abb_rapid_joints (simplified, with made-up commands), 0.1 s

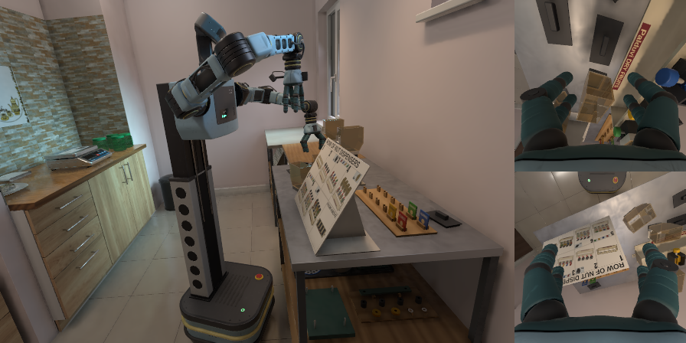R joints 116 20 -90 95 115 -96 -14, 411 -17 403, 0 0 -100, 0 100 0, 112, tips 19 -66 131, 19 66 131, -19 66 131, -19 -66 131. L joints 54 84 -69 110 -94 69 59, 423 368 148, 10 -14 -99, 84 55 1, 74, tips 19 45 131, 19 -45 131, -19 -45 131, -19 45 131. Torso joints 752. Base. Camera 633 -1050 494, -34 89 -30, 94 33 -9
T_ROB_R: MoveAbsJ [116.2,20.2,-90.5,94.6,115.3,-96.5,-14.2], v10, fine, tool0;
T_ROB_R: g_MoveTo 111.7;
T_ROB_R: Set_thumb [18.6,-65.9,131.1];
T_ROB_R: Set_index [18.6,65.7,131.2];
T_ROB_R: Set_middle [-18.6,65.7,131.2];
T_ROB_R: Set_ring [-18.6,-65.7,131.2];
T_ROB_L: MoveAbsJ [54.3,83.8,-69.1,110.3,-93.9,68.8,58.6], v10, fine, tool0;
T_ROB_L: g_MoveTo 73.7;
T_ROB_L: Set_thumb [18.6,44.8,131.2];
T_ROB_L: Set_index [18.6,-45.2,131.3];
T_ROB_L: Set_middle [-18.6,-44.5,131.1];
T_ROB_L: Set_ring [-18.6,44.7,131.1];
Set_torso [752.1];
Set_base [0.0,0.0,0.0];

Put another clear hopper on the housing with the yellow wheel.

T_ROB_R: MoveAbsJ [116.2,20.2,-90.4,94.7,115.3,-96.4,-14.2], v10, fine, tool0;
T_ROB_L: MoveAbsJ [59.6,69.1,-68.3,107.7,-101.0,84.7,54.3], v600, fine, tool0;
T_ROB_L: Set_thumb [18.6,45.0,131.2];
T_ROB_L: Set_index [18.6,-45.5,131.3];
T_ROB_L: Set_middle [-18.6,-44.8,131.1];
T_ROB_L: Set_ring [-18.6,45.0,131.1];
Set_base [0.0,-0.1,0.0];
